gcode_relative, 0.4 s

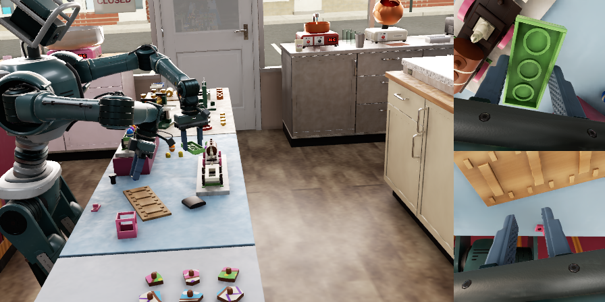R 316 -95 927, -35 -13 -93, 35 -94 0, 29. L 499 91 952, -1 1 -100, -89 -45 1, 46. Base. Camera 591 -1632 1508, 2 95 -32, 100 -3 -5

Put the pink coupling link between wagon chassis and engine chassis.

T1 G91 G1 X-72.1 Y-20.6 Z-6.3 A0.0 B0.2 C32.4 S29.1
T2 G91 G1 X35.7 Y-85.5 Z-7.3 A-0.1 B0.3 C-15.9 S42.7
